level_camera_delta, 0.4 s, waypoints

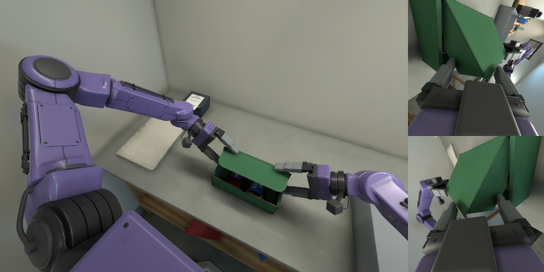R 246 504 266, -78 50 37, 40 86 -32, 92. L 77 504 356, 74 50 -46, 48 -86 -16, 92. Base. Head 34 49. Camera 662, 0 75 66, 100 0 0

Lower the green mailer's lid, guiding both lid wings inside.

R509505489514499492499 L491514493514500493499 B500500500 E499500
